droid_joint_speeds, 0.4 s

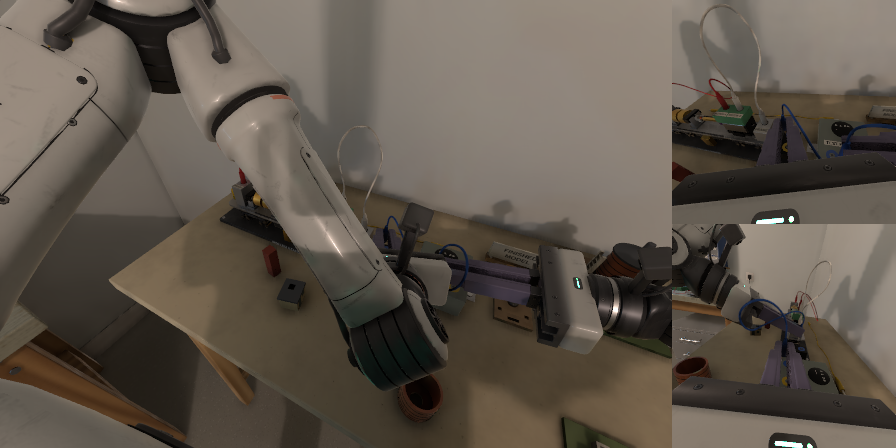R joints 82 60 -101 110 -8 31 -100, 443 -35 91, 11 97 -21, 99 -11 0, 10. L joints 119 2 -123 127 -130 95 142, 485 62 89, 88 17 -44, 20 -98 1, 10. Torso joints 282. Base. Camera 149 29 409, 70 26 -66, 35 -94 0

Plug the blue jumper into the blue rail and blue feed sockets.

[-0.07, -0.13, 0.04, -0.15, 0.01, 0.02, -0.04, 1.00, -0.09, -0.06, -0.09, -0.14, -0.08, -0.07, 0.01, 1.00, 0.000, 0.000, 0.000, 0.000]
